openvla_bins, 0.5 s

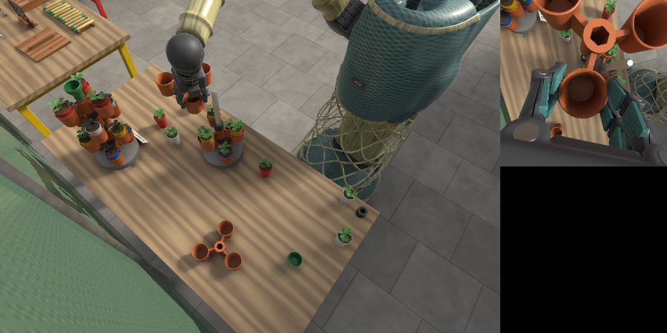R -180 -218 908, -12 21 97, 93 -31 19, 58. Base. Camera 1129, 0 -50 -86

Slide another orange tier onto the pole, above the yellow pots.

171 115 139 129 132 128 110 128 128 128
